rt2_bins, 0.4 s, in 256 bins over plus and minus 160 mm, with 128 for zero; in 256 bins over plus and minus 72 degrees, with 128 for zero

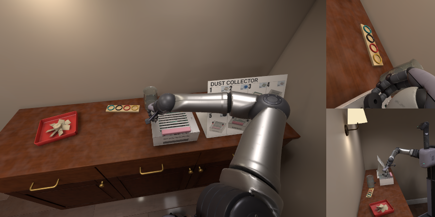R 499 -243 978, 0 0 -100, 100 -3 0, 18, tips 13 23 104, 20 55 105, 5 53 105, -9 36 47. Base. Head -33 46. Camera 118 -47 1485, 58 -38 -72, -55 -83 0

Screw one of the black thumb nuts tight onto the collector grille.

0 128 128 120 128 128 128 244 127 125 129 128 128 128 128 130 129 128 128 128 128 128 128 128 128
